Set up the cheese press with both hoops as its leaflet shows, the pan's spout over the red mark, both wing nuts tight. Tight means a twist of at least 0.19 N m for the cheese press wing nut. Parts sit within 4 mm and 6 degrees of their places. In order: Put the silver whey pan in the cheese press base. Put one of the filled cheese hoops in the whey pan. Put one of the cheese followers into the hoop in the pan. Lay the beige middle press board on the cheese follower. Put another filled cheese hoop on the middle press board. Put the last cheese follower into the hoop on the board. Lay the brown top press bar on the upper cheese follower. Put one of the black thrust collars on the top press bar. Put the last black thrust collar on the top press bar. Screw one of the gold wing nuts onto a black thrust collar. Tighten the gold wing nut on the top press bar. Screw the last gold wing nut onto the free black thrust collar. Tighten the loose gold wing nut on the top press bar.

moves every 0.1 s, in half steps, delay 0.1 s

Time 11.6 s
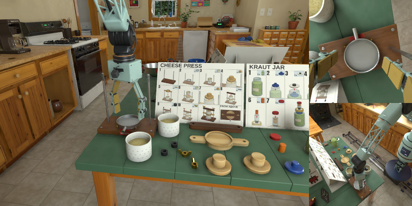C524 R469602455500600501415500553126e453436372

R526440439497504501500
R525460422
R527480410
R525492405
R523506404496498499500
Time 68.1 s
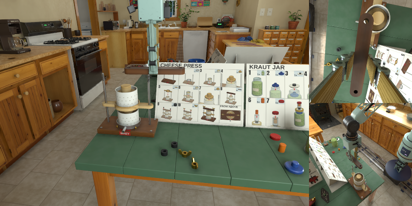C524 R497547442501600501512499599036e465405343

R405492547499504502500
R409508549
R416520547501502503500
R434524538
R458520523
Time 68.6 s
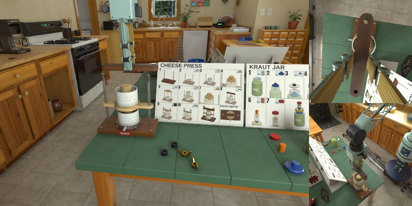C524 R472548454501600499515501599036e452409351

R482512510503502503500
R495504502
hold
hold
hold
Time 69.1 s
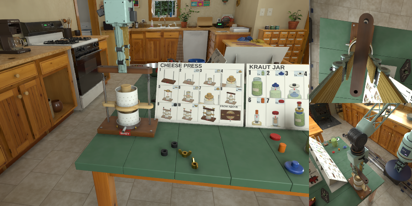C524 R468550456499600500516500599036e450411353

R499500502
R499502502
R500506500
R500510500
R500514500
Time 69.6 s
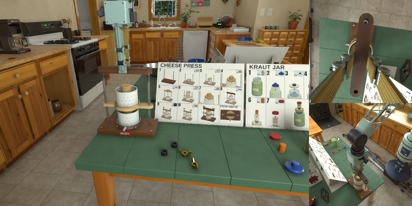C524 R468551456500600500516500599036e450411353

R500518500
R500534500
R500548500
R500548500
R500532500503498499500
